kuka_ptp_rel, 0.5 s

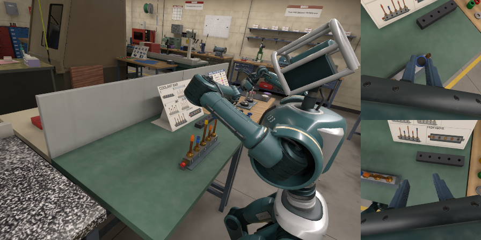R joints 90 99 -63 119 -78 76 3, 400 -404 264, 58 21 -79, 35 -94 1, 50. L joints 115 3 -100 105 -105 54 66, 404 -167 200, 44 -47 -76, -74 -67 -1, 20. Torso joints 371. Base. Camera 75 765 586, 46 -78 -42, -83 -54 10

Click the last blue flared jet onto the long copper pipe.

R: PTP_REL {A1 -0.01, A2 0.10, A3 -0.05, A4 -0.03, A5 0.06, A6 -0.08, A7 -0.13}
L: PTP_REL {A1 -0.25, A2 -2.19, A3 0.73, A4 -1.34, A5 0.60, A6 0.11, A7 -1.02}
L: GRIP(0.3)
